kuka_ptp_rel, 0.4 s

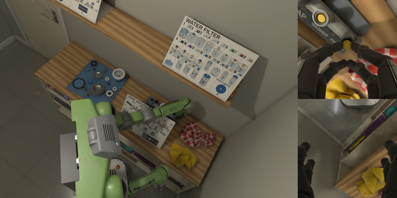R joints -12 -54 94 78 106 164 27, 362 -140 191, 0 0 -100, 0 100 0, 126, tips 18 -74 147, 18 74 147, -18 74 147, -18 -74 147. L joints 11 44 22 28 142 115 -52, 662 314 109, 0 0 -100, 100 -5 0, 12, tips 19 13 147, 18 -15 147, -18 -7 146, -18 6 146. Torso joints 769. Base. Camera 90 -315 1775, 19 43 -88, 97 -20 12

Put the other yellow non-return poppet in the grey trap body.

L: PTP_REL {A1 0.04, A2 0.79, A3 -1.89, A4 -0.30, A5 1.08, A6 -2.05, A7 1.04}
L: GRIP(0.0)
